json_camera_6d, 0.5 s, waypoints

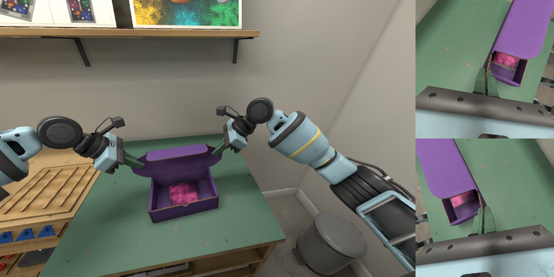R 28 48 515, -59 62 52, 2 -63 78, 2. L -223 84 467, 51 48 72, 44 57 -69, 2. Base. Head -12 34. Camera 485, 0 -83 -56
{"right": {"position": [0.028, 0.048, 0.515], "rotation": [-0.808, -0.464, -0.362, 0.015, -0.631, 0.776], "gripper": 0.002}, "left": {"position": [-0.223, 0.084, 0.467], "rotation": [0.741, -0.667, -0.080, 0.440, 0.573, -0.691], "gripper": 0.002}, "base": [0.000, 0.000, 0.000], "head": [-0.211, 0.590]}

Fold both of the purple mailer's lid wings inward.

{"right": {"position": [0.021, 0.059, 0.499], "rotation": [-0.664, -0.748, -0.004, 0.570, -0.509, 0.645], "gripper": 0.000}, "left": {"position": [-0.208, 0.094, 0.455], "rotation": [0.422, -0.887, 0.188, 0.860, 0.326, -0.392], "gripper": 0.000}, "base": [0.000, 0.000, 0.000], "head": [-0.210, 0.590]}
